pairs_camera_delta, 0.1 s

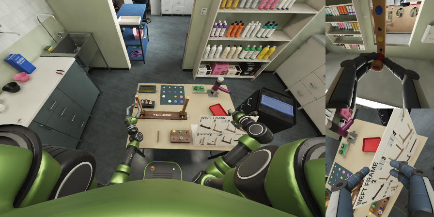R 452 67 699, 29 9 95, 46 86 -22, 45, tips 0 -32 145, 12 31 147, -12 30 147. L -202 -21 814, 23 -94 25, -97 -24 -2, 11, tips 0 14 144, 12 -14 146, -12 -14 146. Base. Camera 955, 0 -51 -86

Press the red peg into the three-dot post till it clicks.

R: position x=+0 y=+0 z=+0 rotation rx=+0.0 ry=-0.1 rz=-0.1 grip=+1 thumb thumb_x=+0 thumb_y=-1 thumb_z=+1 index index_x=+0 index_y=+0 index_z=+0 middle middle_x=+0 middle_y=+0 middle_z=+0 | L: position x=+1 y=-1 z=+1 rotation rx=-0.1 ry=+0.0 rz=+0.0 grip=-11 thumb thumb_x=+0 thumb_y=-18 thumb_z=-8 index index_x=+0 index_y=+17 index_z=-7 middle middle_x=+0 middle_y=+14 middle_z=-6
